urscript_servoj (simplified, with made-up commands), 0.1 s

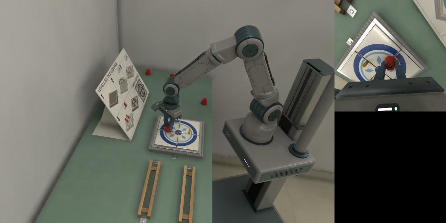R joints -6 25 -25 117 16 41 126, 484 -110 64, 0 0 -100, 43 -90 0, 26. Torso joints 499. Base. Camera 809 797 915, -26 -74 -62, -96 27 7
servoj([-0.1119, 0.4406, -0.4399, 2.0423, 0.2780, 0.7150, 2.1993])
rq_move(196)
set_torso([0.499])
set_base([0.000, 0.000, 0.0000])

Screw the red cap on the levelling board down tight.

servoj([-0.2081, 0.4597, -0.5561, 2.0498, 0.3630, 0.7187, 2.6226])
rq_move(223)
